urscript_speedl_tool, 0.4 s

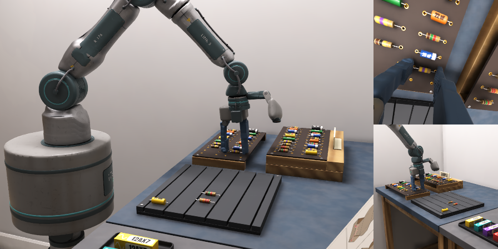R 178 370 1209, 11 99 -4, 92 -12 -36, 49. Camera 394, 0 23 97, 100 1 0

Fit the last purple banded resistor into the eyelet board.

speedl(in_tool([-0.002, 0.003, -0.014, 0.00, 0.00, 0.00]), a=5)
rq_move(73)
